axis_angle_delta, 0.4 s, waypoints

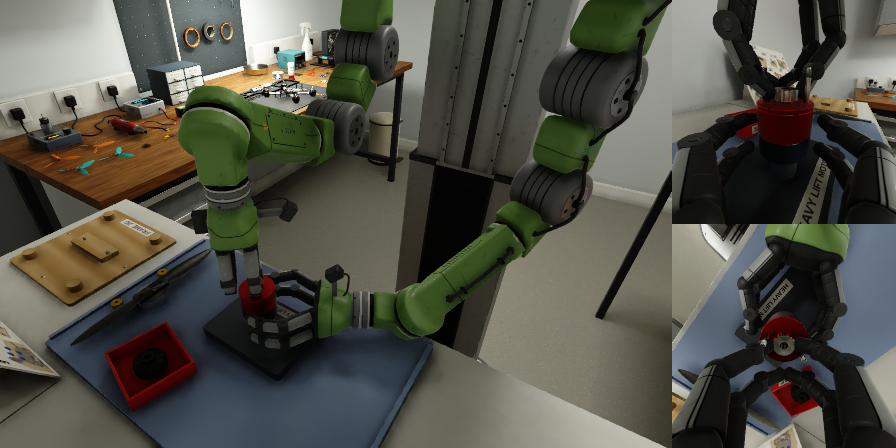R 482 -164 131, 0 0 -100, 70 72 0, 19, tips 18 -17 146, 18 18 146, -18 6 142, -18 -6 142. L 469 -149 75, 51 -86 0, -86 -51 0, 72, tips 19 44 146, 18 -44 146, -18 -43 147, -18 44 146. Base. Camera 784 212 549, -69 -46 -56, -56 83 0

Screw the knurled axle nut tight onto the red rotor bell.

right position: -1.6 -0.4 0.0; rotation: 0.00 0.00 -1.00 55.1; gripper: 0.4; thumb: 0.0 0.8 -0.3; index: -0.1 -0.9 -0.3; middle: 0.0 0.2 0.1; ring: 0.0 -0.2 0.1
left position: 0.0 0.0 0.0; gripper: 7.3; thumb: 0.0 0.0 0.0; index: 0.0 -0.1 0.0; middle: 0.0 0.0 0.0; ring: 0.0 0.0 0.0
base: 0.0 0.0 0.0
